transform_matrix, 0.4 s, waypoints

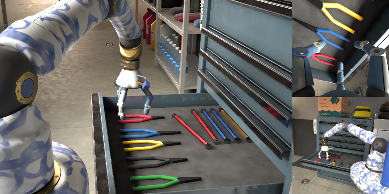R 673 -13 95, -1 0 -100, -34 94 0, 82, tips 0 -52 147, 41 24 147, -41 24 147. Camera -369 -342 574, 90 24 -36, 27 -96 2
matrix: -0.940 -0.341 -0.011 0.673 -0.341 0.940 -0.003 -0.013 0.011 0.001 -1.000 0.095; gripper: 0.082; thumb: 0.000 -0.052 0.147; index: 0.041 0.024 0.147; middle: -0.041 0.024 0.147

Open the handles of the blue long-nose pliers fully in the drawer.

matrix: -0.934 -0.357 -0.001 0.684 -0.357 0.934 0.001 -0.001 0.001 0.001 -1.000 0.085; gripper: 0.067; thumb: 0.000 -0.044 0.147; index: 0.034 0.020 0.147; middle: -0.034 0.020 0.147
